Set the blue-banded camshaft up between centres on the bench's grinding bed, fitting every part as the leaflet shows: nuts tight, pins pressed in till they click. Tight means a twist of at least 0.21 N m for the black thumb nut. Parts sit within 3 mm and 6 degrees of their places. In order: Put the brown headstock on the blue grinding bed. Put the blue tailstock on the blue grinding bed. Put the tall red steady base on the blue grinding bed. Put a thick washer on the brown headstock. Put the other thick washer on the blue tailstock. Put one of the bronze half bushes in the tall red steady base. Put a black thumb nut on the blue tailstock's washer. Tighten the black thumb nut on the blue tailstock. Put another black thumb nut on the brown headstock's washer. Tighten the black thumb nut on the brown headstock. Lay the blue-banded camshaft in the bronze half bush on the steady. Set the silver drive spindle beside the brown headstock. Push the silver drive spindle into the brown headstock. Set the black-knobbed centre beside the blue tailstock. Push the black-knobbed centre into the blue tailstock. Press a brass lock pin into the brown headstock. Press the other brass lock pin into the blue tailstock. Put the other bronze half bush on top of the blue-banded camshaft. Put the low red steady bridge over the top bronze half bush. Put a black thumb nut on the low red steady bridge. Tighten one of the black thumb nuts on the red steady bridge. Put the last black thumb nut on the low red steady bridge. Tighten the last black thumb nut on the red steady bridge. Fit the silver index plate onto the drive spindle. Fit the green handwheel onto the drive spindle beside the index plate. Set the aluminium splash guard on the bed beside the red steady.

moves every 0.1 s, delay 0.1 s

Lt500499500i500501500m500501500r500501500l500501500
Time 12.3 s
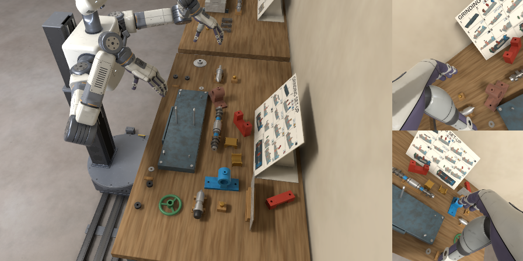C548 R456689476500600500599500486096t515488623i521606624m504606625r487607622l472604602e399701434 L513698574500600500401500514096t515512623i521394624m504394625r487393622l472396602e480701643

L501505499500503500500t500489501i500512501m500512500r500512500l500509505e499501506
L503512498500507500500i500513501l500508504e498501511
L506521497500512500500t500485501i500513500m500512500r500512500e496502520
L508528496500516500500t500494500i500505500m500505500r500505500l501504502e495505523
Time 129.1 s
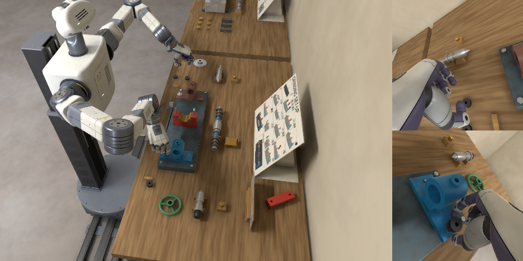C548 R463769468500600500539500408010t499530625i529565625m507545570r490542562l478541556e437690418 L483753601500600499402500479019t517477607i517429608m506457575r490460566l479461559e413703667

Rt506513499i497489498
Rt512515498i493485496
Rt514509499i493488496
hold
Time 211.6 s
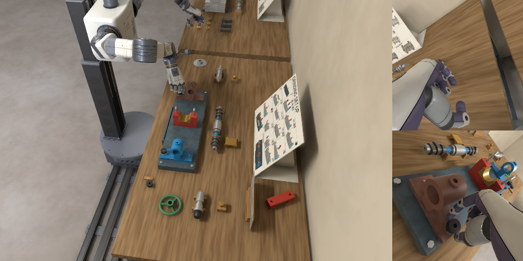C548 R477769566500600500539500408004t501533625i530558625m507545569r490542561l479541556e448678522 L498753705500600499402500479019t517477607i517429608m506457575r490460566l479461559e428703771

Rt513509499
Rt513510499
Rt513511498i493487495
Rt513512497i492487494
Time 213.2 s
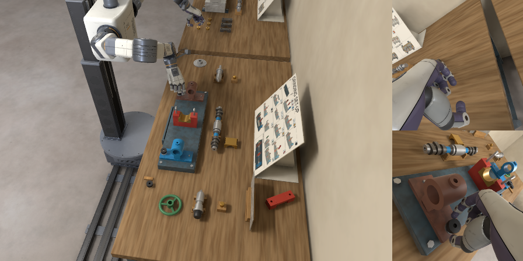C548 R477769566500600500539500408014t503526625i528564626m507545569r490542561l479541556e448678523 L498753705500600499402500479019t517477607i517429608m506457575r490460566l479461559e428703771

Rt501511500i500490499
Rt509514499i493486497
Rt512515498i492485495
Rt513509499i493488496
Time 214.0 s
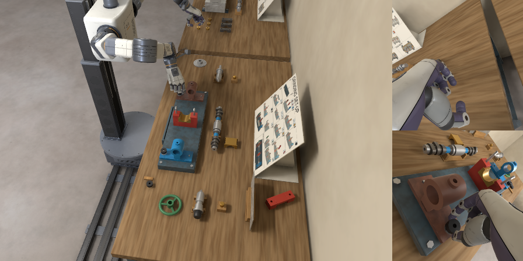C548 R477769566500600500539500408007t506530625i525560626m507545569r490542561l479541556e448678522 L498753705500600499402500479019t517477607i517429608m506457575r490460566l479461559e428703771

Rt512514495
Rt512515495i496486494
Ri497485495
hold
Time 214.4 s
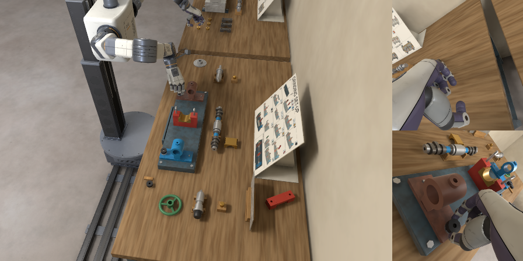C548 R477769566500600500539500408011t514527625i518562626m507545569r490542561l479541556e448678522 L498753705500600499402500479019t517477607i517429608m506457575r490460566l479461559e428703771

Rt502499500i497502500
Rt501496500i499505500
Rt499496500
Rt495498500i505502500
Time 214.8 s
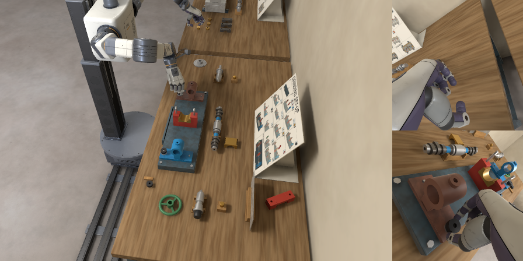C548 R477769566500600500539500408015t516525625i515566626m507545569r490542561l479541556e448678523 L498753705500600499402500479019t517477607i517429608m506457575r490460566l479461559e428703771

Rt488501500i511498500
Rt485506500i514494500
Rt489508499i511493499
Rt497510500i503491499
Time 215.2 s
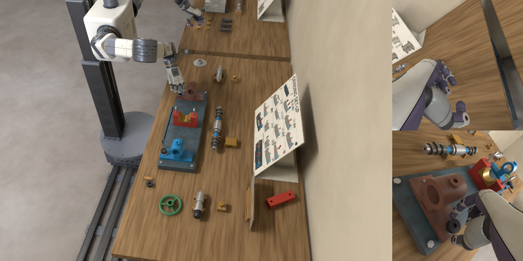C548 R477769566500600500539500408010t501528625i530562626m507545569r490542561l479541556e448678523 L498753705500600499402500479019t517477607i517429608m506457575r490460566l479461559e428703771

Rt507513499i496488497
Rt511515498i492485496
Rt513509499i493488496
hold
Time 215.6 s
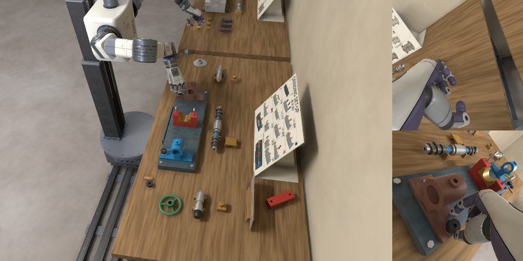C548 R477769566500600500539500408003t503534625i529558626m507545569r490542561l479541556e448678522 L498753705500600499402500479019t517477607i517429608m506457575r490460566l479461559e428703771

Rt513509498i493488495
Rt513510497
Rt513512496i493488494
Rt513513496i493487494
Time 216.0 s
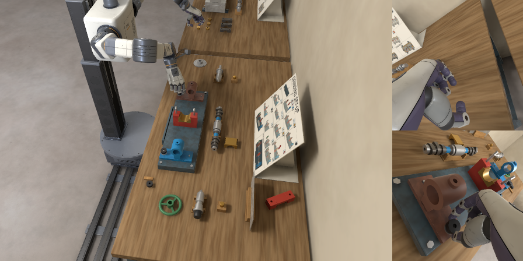C548 R477769566500600500539500408008t506530625i525560626m507545569r490542561l479541556e448678522 L498753705500600499402500479019t517477607i517429608m506457575r490460566l479461559e428703771

Rt513514495
Rt512516495i496486494
Ri498485495
Rt504500500i497501500
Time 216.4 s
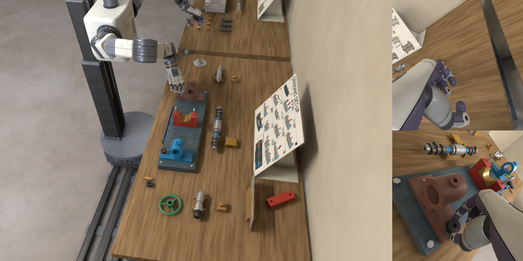C548 R477769566500600500540500408012t514527625i517562626m507545569r490542561l479541556e448678523 L498753705500600499402500479019t517477607i517429608m506457575r490460566l479461559e428703771

Rt502497500i498504500
Rt502496500i499505500
Rt498497500i503503500
Rt491500500i509500500
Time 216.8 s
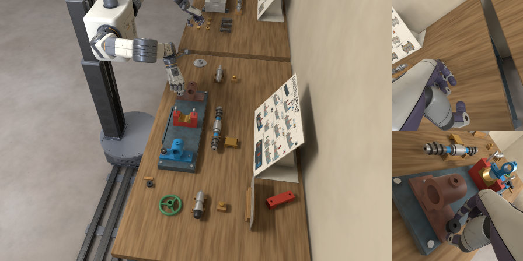C548 R477769566500600500540500408018t516523625i516567626m507545569r490542561l479541556e448678523 L498753705500600499402500479019t517477607i517429608m506457575r490460566l479461559e428703771

Rt485504500i513495500
R500501500t486507500i513493500
Rt493509499i506492499
Rt503512499i498489498
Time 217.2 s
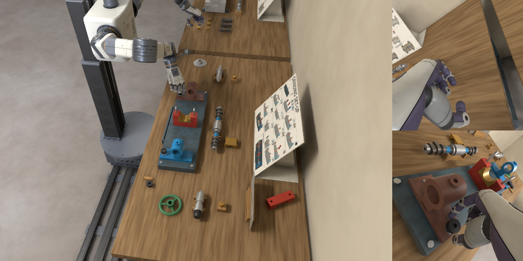C548 R477769566500600500539500408009t500529625i531561626m507545569r490542561l479541556e448678523 L498753705500600499402500479019t517477607i517429608m506457575r490460566l479461559e428703771

Rt510515498i492486496
Rt511514498i492485495
Rt513509499i494488496
Ri494488496
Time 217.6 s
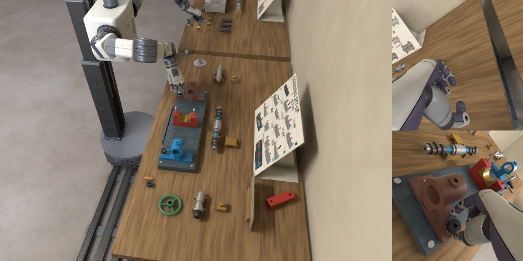C548 R478769566500600500539500408003t502533625i528558626m507545569r490542561l479541556e448678523 L498753705500600499402500479019t517477607i517429608m506457575r490460566l479461559e428703771

Rt513510498i493488495
R500500500t513511497
Rt513512496i493487494
Rt514513496
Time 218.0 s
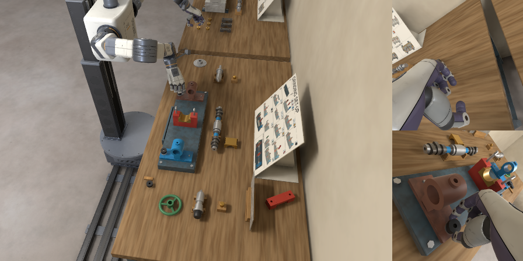C548 R478769566500600500539500408008t506530625i524561626m507545569r490542561l479541556e448678522 L498753705500600499402500479019t517477607i517429608m506457575r490460566l479461559e428703771

Rt513515495i494486494
Rt512516495
Ri498485495
Rt504498500i498502500
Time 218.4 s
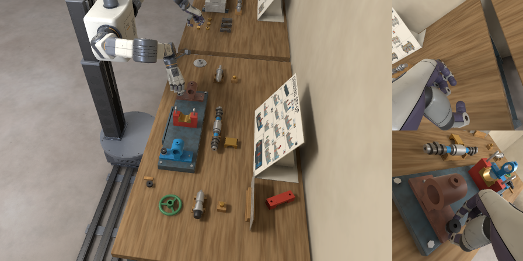C548 R478769566500600500540500408012t512527625i516562626m507545569r490542561l479541556e448678523 L499753705500600499402500479019t517477607i517429608m506457575r490460566l479461559e428703771

Rt503496500i499505500
Rt501496500i501505500
R500500500500501500500t495499500i507502500
Rt488503500i512498500
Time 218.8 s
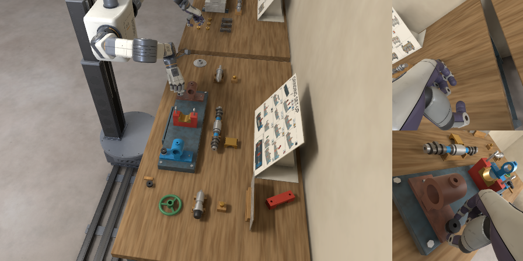C548 R477769566500600500539500408018t513523625i517567626m507545569r490542561l479541556e448678523 L498753705500600499402500479019t517477607i517429608m506457575r490460566l479461559e428703771

Rt486507500i514494500
Rt490508500i510492500
Rt499510500i502490499
Rt507513499i494487497
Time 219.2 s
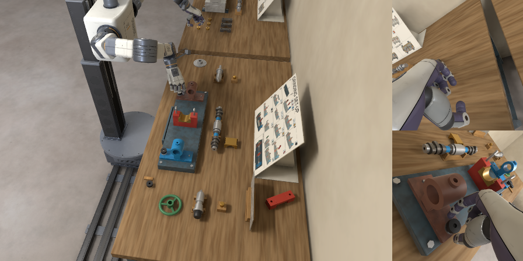C548 R477769566500600500539500408008t500530625i531561626m507545569r490542561l479541556e448678523 L498753705500600499402500479019t517477607i517429608m506457575r490460566l479461559e428703771

Rt511515498i491485495
Rt513509499i493488496
hold
Rt513509498i493488495
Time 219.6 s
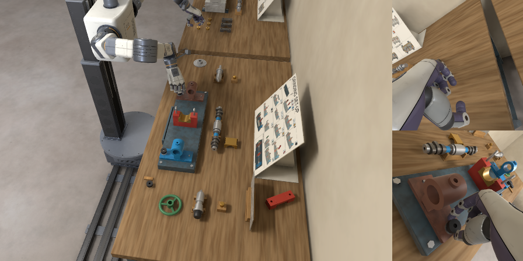C548 R477769566500600500539500408003t503533625i528558626m507545569r490542561l479541556e448678523 L498753705500600499402500479019t517477607i517429608m506457575r490460566l479461559e428703771

Rt513510497
Rt514510497i492488494
Rt515512496
Rt515513496i494487494
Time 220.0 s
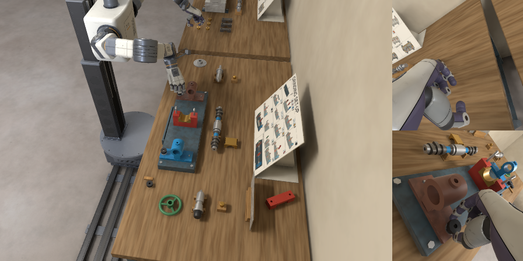C548 R478770566500600500539500408007t504530624i522560626m507545569r490542561l479541556e448678523 L499753705500600499402500479019t517477607i517429608m506457575r490460566l479461559e428703771

Rt516514496i496486495
Ri497486495
Rt510513497i499487496
Rt509504499i499496498
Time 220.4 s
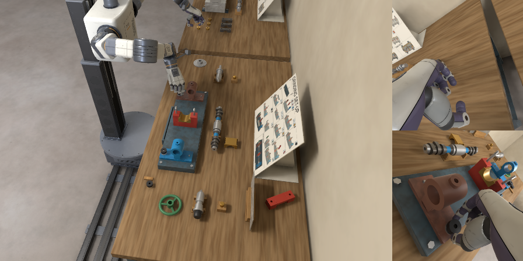C548 R478770566500600500539500408010t507528624i517562626m507545569r490542561l479541556e448678523 L499753705500600499402500479019t517477607i517429608m506457575r490460566l479461559e428703771

Rt508496501i498504500
Rt508495501i498505500
Rt505496500
hold
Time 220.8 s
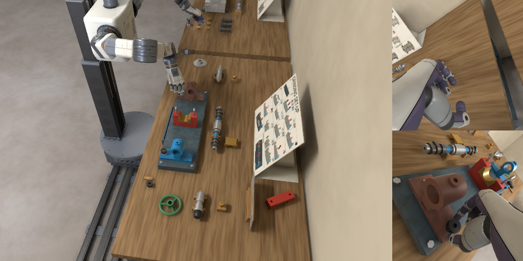C548 R477769566500600500539500408017t515524625i515567626m507545569r490542561l479541556e448678523 L498753705500600499402500479019t517477607i517429608m506457575r490460566l479461559e428703771

Ri500501500
hold
Rt500501500m500500501r500500501l500499501
Ri500502500m500499504r500498503l500498503
Rr500498504
Rm500499503l501499502
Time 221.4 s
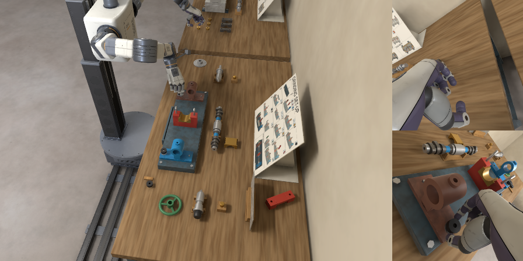C548 R477769566500600500539500408018t516523624i515568626m507544572r490540563l478539558e448678523 L498753705500600499402500479019t517477607i517429608m506457575r490460566l479461559e428703771

Rt499501500r500500502l501500501
R501499501
hold
hold
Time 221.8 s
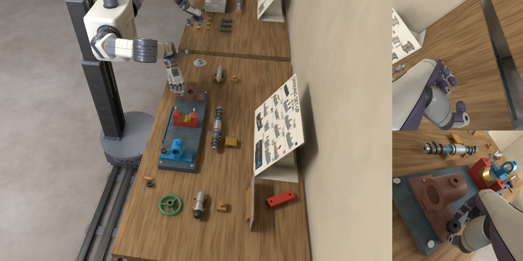C548 R478769566500600500539500408017t515524624i515569626m507543574r490540566l479539559e448678523 L498753705500600499402500479019t517477607i517429608m506457575r490460566l479461559e428703771

hold
Rt500505500i500493500
hold
Rt500501500i500493500
Rt501509498i501490497
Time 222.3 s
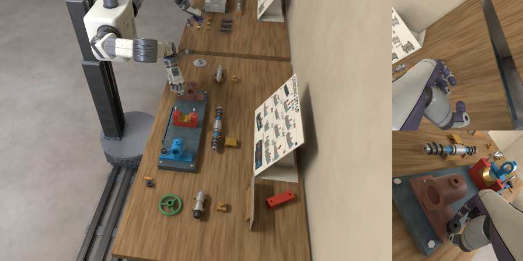C548 R478769566500600500539500408014t515525625i515565627m507543574r490540566l479539559e448678523 L498753705500600499402500479019t517477607i517429608m506457575r490460566l479461559e428703771

Rt502524492i504475490m500500498r500501498l500501498
Rt504538484i507464482m500500497r500500497l500500497
Rt506540481i508462479m500500497
Rt506540481m500500497r500500497l501500498
Rm500500497r500500497l501501498
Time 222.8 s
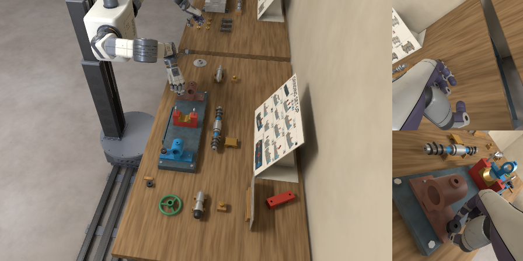C548 R478769566500600500539500408010t513528624i516563625m507544571r490540563l479539557e448678523 L498753705500600499402500479019t517477607i517429608m506457575r490460566l479461559e428703771

Rt507539482m500500497l501501498
Rm500500497r500500497l500500498
hold
R499500500500505500500i507462479m500500497r500501497l500500498
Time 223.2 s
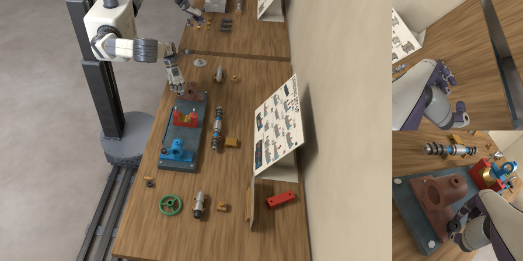C548 R478769566500600500539500408010t513528624i516563625m507544567r490540560l479540554e448678523 L498753705500600499402500479019t517477607i517429608m506457575r490460566l479461559e428703771

R499500500500512500500
R499500500500518500500m500500497r500501498l500501498
R499500500500521501500
R499500500500521501500t510539481m500501498r500501499l500501499
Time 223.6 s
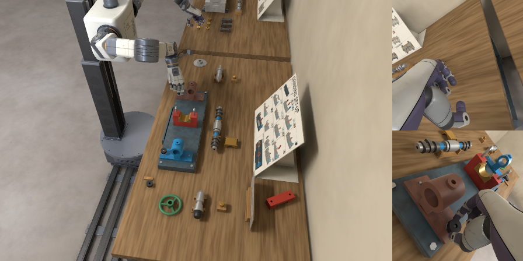C548 R478769566501600500524500403010t511529624i517563626m507544564r490541557l479540552e451679525 L499753705500600499402500479019t517477607i517429608m506457575r490460566l479461559e428703771

R499500499500520500500
R499499500500517500500t513539481i506462479r499501499l500501499
R501499500500515500500
R502500500500513500500
